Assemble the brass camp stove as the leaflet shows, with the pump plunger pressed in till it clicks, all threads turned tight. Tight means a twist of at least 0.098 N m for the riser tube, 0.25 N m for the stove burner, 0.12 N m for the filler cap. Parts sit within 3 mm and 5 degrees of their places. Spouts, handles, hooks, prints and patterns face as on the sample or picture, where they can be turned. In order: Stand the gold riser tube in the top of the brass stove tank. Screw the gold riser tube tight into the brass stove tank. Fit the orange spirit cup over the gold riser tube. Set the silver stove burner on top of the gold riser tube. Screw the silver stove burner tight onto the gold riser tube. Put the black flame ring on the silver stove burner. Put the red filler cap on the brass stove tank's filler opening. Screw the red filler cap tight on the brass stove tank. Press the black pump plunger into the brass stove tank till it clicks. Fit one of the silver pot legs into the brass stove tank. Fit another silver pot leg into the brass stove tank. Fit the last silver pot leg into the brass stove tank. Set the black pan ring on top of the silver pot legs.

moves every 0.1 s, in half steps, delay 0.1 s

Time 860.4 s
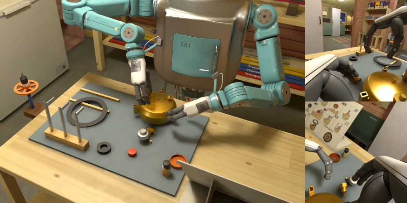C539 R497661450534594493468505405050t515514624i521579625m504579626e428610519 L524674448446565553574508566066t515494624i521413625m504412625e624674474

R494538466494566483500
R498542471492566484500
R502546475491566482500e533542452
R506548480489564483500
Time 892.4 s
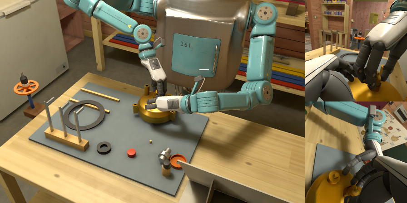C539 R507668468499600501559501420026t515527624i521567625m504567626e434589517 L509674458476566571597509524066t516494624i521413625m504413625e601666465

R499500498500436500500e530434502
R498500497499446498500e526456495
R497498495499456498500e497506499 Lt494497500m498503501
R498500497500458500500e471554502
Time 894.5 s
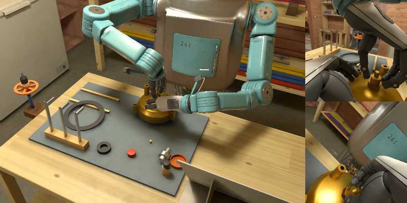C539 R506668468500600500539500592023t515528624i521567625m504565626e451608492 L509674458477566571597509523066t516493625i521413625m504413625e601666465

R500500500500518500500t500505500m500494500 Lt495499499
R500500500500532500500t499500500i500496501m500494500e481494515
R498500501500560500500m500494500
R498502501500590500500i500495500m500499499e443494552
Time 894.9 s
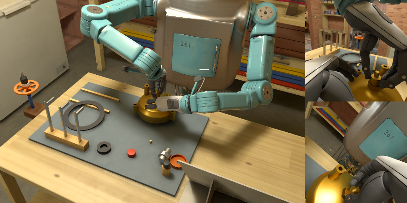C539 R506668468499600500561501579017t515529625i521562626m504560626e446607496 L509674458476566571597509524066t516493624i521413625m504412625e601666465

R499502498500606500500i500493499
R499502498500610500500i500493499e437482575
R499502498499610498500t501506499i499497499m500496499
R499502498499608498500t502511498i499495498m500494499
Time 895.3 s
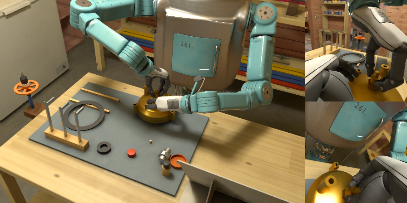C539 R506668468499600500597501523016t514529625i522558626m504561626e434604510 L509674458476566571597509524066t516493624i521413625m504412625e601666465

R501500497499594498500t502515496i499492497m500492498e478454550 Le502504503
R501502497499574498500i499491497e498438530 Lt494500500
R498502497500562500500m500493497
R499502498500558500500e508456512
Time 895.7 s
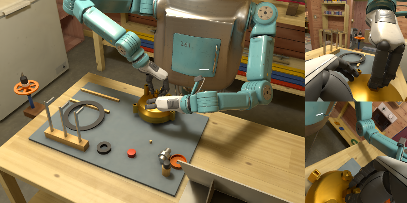C539 R507668468500600500590500457013t515531625i521558626m504560626e432593518 L509674458476566571597509524066t516493624i521413625m504412625e601666465

R499502498500558500500e500492507
R500502500500560500500e489528505
R499502498500560500500e484550501 Lm498503500
R499502498500570500500e491562489 Lt494501500e501508502
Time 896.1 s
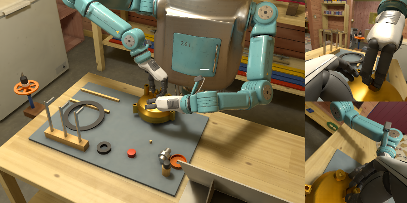C539 R507668468499600500565500424013t515532625i521558626m503560626e430596519 L509674458477566571597509524066t516493624i521413625m504412625e601666465

R498502497500588500500e510554465
R498502497500604500500
R498502497500612500500t500512496
R498502497500612500500e580498403
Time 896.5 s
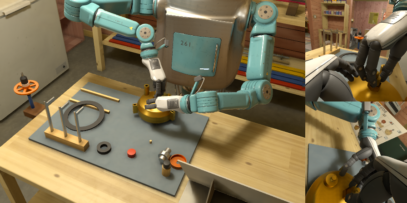C539 R507668467500600500500500400013t515532624i521558626m503560626e436604507 L509674458477566571597509523066t516493625i521413625m504412625e601666465

R498500497500610500500e590486408
R499500498501610502500e600478418 Lm499503500
R499502498501610502500e608454434
R497500499499590503500e585444459
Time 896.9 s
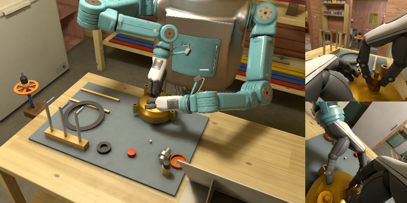C539 R507668467501600500436501423013t515531624i521558626m503560626e456598491 L508674458477566571597509523066t516494625i521413625m504413625e601666465

R498500501499550503500
R500500500500516500500e518488495 Lt494501499
Rt500511497i500493497
Rt500513496i500492497 Lm498502500
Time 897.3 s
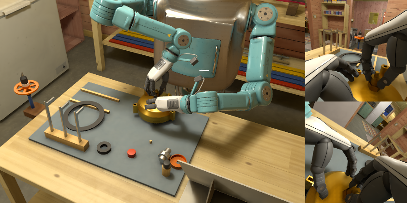C539 R506668467500600499415499447013t514531624i521558626m503560626e462593488 L508674458477566571597509523066t516494624i521413625m504413625e601666465

R500500500t500510497i500494498m501495498
R500500500502496499500t500504499i499498499m500498499
R500500500502492499500t500499500i499501500m500501500 Lm498502501
R500500500500490500500t500499500i499501500
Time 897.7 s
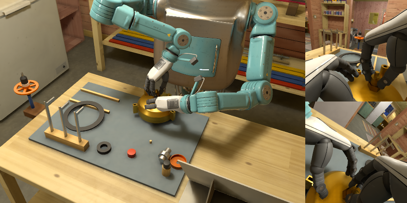C539 R507668467500600500416500445014t515531624i521559626m504560626e461593489 L508674458476566571597509524066t516494624i521413625m504413625e601666465

R500500500500488500500t500498500i500501500m500502500
R500500500500470500500t500498500i500502500m500502500
R498500501500446500500t500495500i500506500m500506500
R498500501500422500500i500508500m500506500e445488541 Lm498501500
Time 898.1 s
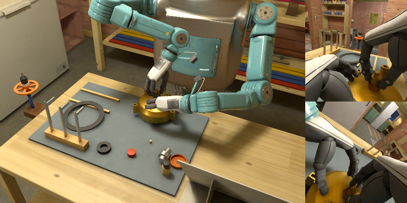C539 R507668467500600500427500432019t515528624i521561626m503563626e457593491 L509674458476566571597509524066t516494624i521413625m504413625e601667465

R499502503500406500500t500498500i500506500
R499500503500398500500i500502500m501501500e417494574 Lt494500500
R499500503502394499500t500501500
R499500503502394499500e420504590
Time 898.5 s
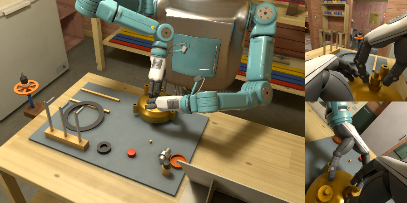C539 R507668468499600500486500401027t515526624i521568626m504568626e441591505 L509674458476566571597509524066t516494624i521413625m504413625e601667465

R498500501500396500500
R498500501500408500500e466486558
R499500498502422499500e496462531
R499500498502432499500e519440511
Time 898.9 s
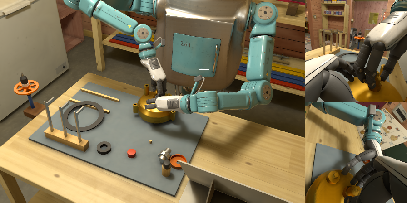C539 R506668469499600500554501416026t515526624i521567626m504567626e434588517 L509674458477566571597509523066t516494625i521413625m504413625e601666465

R498500497501442497500 Lm499500501
R498500497499452498500e514478496
R499500496497458499500e484528501
R499500498500458500500e468566502 Lt493501500
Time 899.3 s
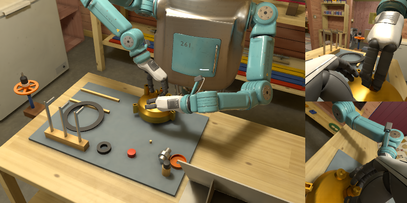C539 R506668468500600500582500443026t515526624i521567626m504567626e436584517 L509674458476566571597509524066t516493625i521413625m504413625e601666465

R498500501502454499500e470578498
R498500501500438500500e477588486
R498502501500416500500 Lt493501499
R497502499500402500500
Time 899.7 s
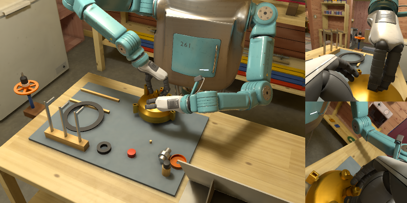C539 R506668469499600500599501488026t515526624i521567626m504567626e431601515 L509674458477566571597509524066t516494625i521413625m504413625e601667464

R499500498500396500500
R499500498500394500500e553522427 Lm498500501
R499502498500394500500
R498502497500394500500e568504432 Lm498500500
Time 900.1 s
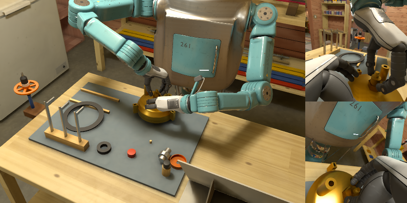C539 R506668468500600500580500560026t515526624i521567626m504567626e441607501 L509674458476566571597509524066t516494625i521413625m504413626e601667465

R496502498501396502500
R499500498499424503500
R499502498499466503500
Lm498500500
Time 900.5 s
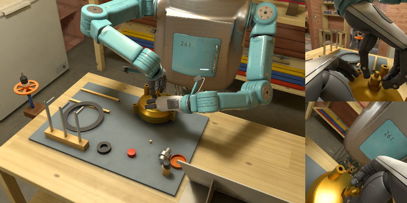C539 R506668468500600500540500592026t515526624i521567626m504567626e451608492 L509674458477566571597509523066t516494624i521413625m504413625e601666465

hold
R499500498500500500500
hold
Lm498500501
Rt500504500i500495500m500495500
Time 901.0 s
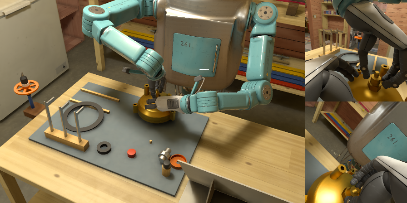C539 R505668468500600500539500592026t515526624i521567626m504567626e451608492 L509674458477566571597509523066t516494624i521413625m504413625e601666465

R500502500500504500500t500505500i500494500m500494500
R500502500500512500500t500505500i500494500m500494500
R500502500500524500500t500505500i500493500m500494500
R498500501500542500500t500499500i500494500m500494500e470494524
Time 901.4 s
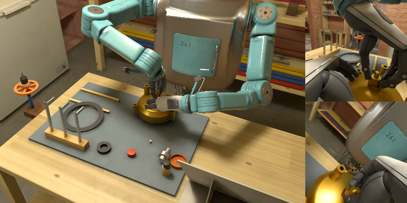C539 R506668468500600500550500586016t515530625i521560626m504561626e449608493 L509674458476566571597509524066t516494624i521413625m504413625e601666465

R498500501500572500500m500499499
R499502498500596500500t501507498i500497498m500498498e438490559
R498502497500608500500t502513497i499495498m500497498
R499502498498610501500t502517496i499493497m500494498e441480574
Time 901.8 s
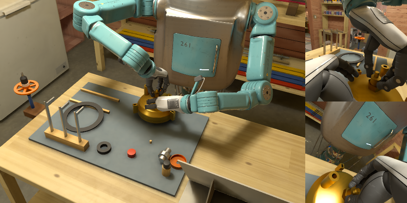C539 R506668469499600500590501544014t515531624i521559626m504561626e438606504 L509674458476566571597509524066t516494624i521413625m504413625e601666465

R499502498499610498500t502514496i499492497m500493497
R501502497499604498500t501513496i500491496m500492497e463460565
R501502497499588498500e485444543 L502514499t494502499m498500500e504504502
R498502497500570500500 Le504502499
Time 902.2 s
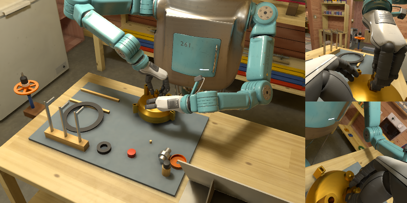C539 R506668469500600500595500468013t515532624i522558625m504561626e431598516 L509674458476566571597509524066t515493624i521413625m504412625e601667465

R498500497500560500500i499492497
R497502499500558500500e507468510
R497502499500558500500e495506508
R499502498500560500500e484536505
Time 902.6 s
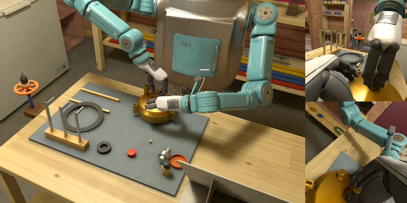C539 R507668468500600500577500436013t515532624i521559625m504561626e432592519 L509674458476566571597509523066t516493624i521413625m504412625e601666465

R499502498500562500500e486554497 Le503504501
R499502498500576500500e495566482
R498502497500596500500 Lt494503500
R498502497500608500500
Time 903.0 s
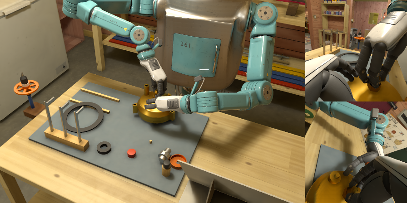C539 R507668468500600501532500405013t515533624i521559625m504561626e431603515 L508674458476566571597509523066t516493624i521413625m504412625e601666464

R498502497498612501500
R496502498498612501500e589494402
R496502498501612502500e594488410 Lm498501501
R496502498501610502500e599468426
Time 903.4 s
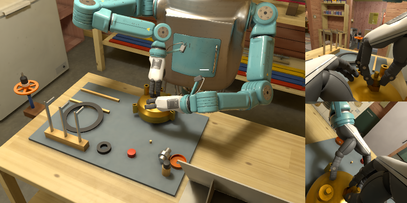C539 R507668467501600500454500411013t516532624i521559625m504560626e447603496 L508674458477566571597509523066t516493625i521413625m504412625e601666464

R497502499501606502500e600444444
R497500499499574503500t499512496i499491497e575448468
R498500501499534503500 Lm499501500
hold
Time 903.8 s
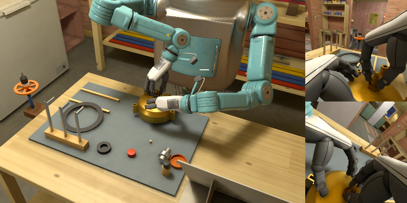C539 R506668467500600500415500448013t516532624i521559625m504560626e462594488 L508674458476566571597509524066t516494625i521413625m504413626e601667464

hold
hold
R498500501500494500500t499508498i500495498m501496498
R498500501502490499500t500501500i500499500m500499500
R498500501502490499500t500499500i500501500m500501500 Lm498501500
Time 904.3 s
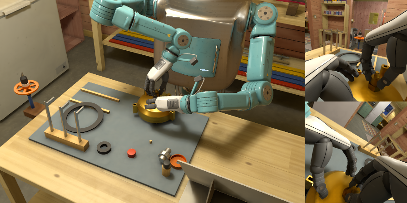C539 R506668467500600499416500446013t516532624i522559625m504560626e461594489 L508674458476566571597509524066t516494625i521413625m505413625e601666464

R498502501500486500500t500499500i500502500m500502500
R498502501500466500500t499498500i500502500m500502500
R498500501501442502500t499497500i500502500m500503500e466490525
R500500500500418500500t499495500i499506500m500506500 Lt493503499
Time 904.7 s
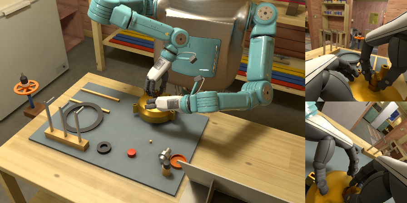C539 R506669467500600500427500432018t516529624i522561625m504563626e457593491 L508674458477566571597509524066t516494625i521413625m504413625e601666464

R501500502500402500500i499507500e427490560
R499500503500394500500t499498500i500505500m500503500 Lm498500500
R499500503500394500500t499500500i500502500e414500587
R498500501500394500500t500501500
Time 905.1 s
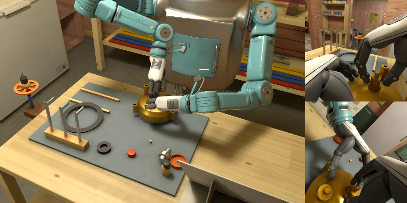C539 R506669468499600500498500400028t515525625i521568625m504568626e440592506 L508674458477566571597509524066t516494624i521413625m504413625e601666464

R500500500502396499500t500501500e446494578
R500500500501410497500
R499498498501424497500e495464532 Lm497500501
R498500501500432500500e523438509
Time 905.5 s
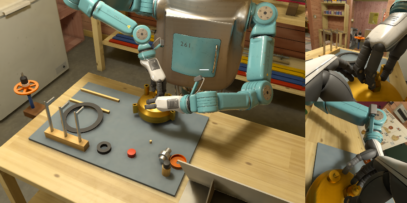C539 R506669469500600501554501416027t515526624i521568625m504568626e433589518 L508674458477566571597509523066t516494624i521413625m504413625e601666464

R499498498500442500500
R498498494499452498500e514478496 Lm498500501
R498500494499458498500e481536500
R500502500500458500500e465570501
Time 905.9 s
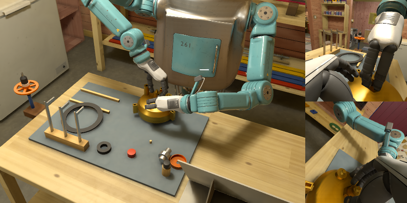C539 R506668468500600500583500444027t515526624i521568625m504568626e436584518 L509674458476566571597509524066t515494624i521413625m504413625e601666464

R500502500500454500500e467578500
R497500499500436500500e478590488 Le503504501
R497502499500414500500 Lm498499500
R497500499500400500500 Lt494501500
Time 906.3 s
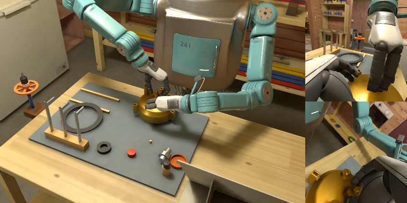C539 R506668469499600500598501481027t515526624i521568625m504568626e431601515 L508674458476566571597509524067t515495624i521413625m504413626e602667464

R500500500500394500500e540534433
R499500498500394500500 Lm499499500
R498502497500394500500e561512429 Lt495501499
R496502498501394502500
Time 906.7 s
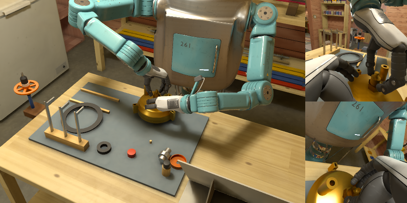C539 R505668468501600500579500561027t515526624i521568625m504568626e441607501 L509674458477566571597509523066t515494625i521413625m504413625e601666464

R499502498501398502500e569500438
R499502498501430502500
R498500497499470503500 Lm498500501
R496500498498494501500
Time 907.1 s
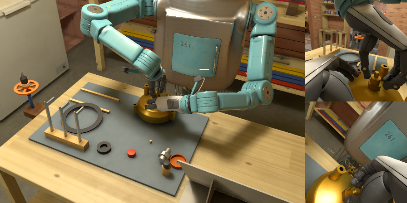C539 R505668468500600501540499592027t515526624i521568625m504568626e451607492 L509674458477566571597509523066t516494624i521413625m504412625e601666464

Lt494501500
hold
hold
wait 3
R498502501500504500500t500505500i500495500m500494500 Lt494501500
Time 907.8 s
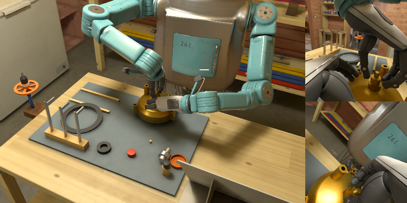C539 R505668468500600500539500592027t515526624i521568625m504568626e451607492 L509674458477566571597509523066t516494624i521413625m504412625e602666464

R498502501500510500500
R499500498500520500500t500505500i500495500m500494499
R501500497500536500500t500502500i500494500m500494499
R502502499500566500500t500499500i500495500m500498500e457496537
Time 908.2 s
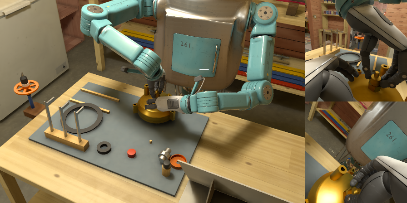C539 R505668468500600500549500587018t515530625i521563626m504563626e448607495 L509674458477566571597509523066t516494625i521413625m504412625e601666464

R500502500500592500500i500494500
R499502498499606498500i500494500e437488568
R501502497499610498500t500504499i500498499m500498499
R501502497500612500500t500509498i500495498m500496498
